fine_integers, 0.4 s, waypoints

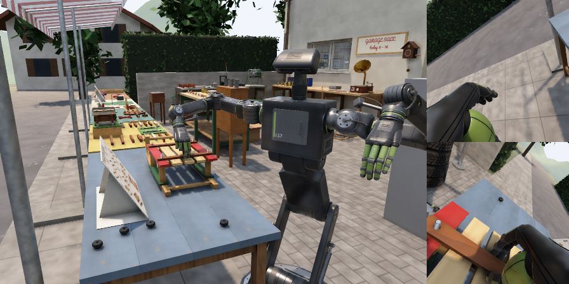R 268 -464 162, 1 1 -100, 50 86 1, 23, tips 15 24 124, 24 62 126, 6 62 125, -10 43 56, -22 42 51. L 382 384 311, 0 0 -100, -100 9 0, 96, tips 15 12 123, 21 -106 124, 4 -106 125, -13 -107 122, -28 -104 102. Base. Camera 1264 529 592, -75 -61 -25, -63 78 0
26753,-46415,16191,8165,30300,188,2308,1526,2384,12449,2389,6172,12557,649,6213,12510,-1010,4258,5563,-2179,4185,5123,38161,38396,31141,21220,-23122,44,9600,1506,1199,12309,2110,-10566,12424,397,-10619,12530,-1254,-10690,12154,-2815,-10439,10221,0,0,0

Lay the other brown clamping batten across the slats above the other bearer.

26729,-46424,16040,8171,30299,235,4512,1514,1162,12443,2355,7832,12560,639,7768,12515,-1010,4258,5863,-2079,3985,5323,38168,38387,31147,21219,-23121,40,9600,1503,1197,12309,2111,-10564,12424,397,-10618,12530,-1256,-10691,12154,-2816,-10438,10222,-4,-12,-1
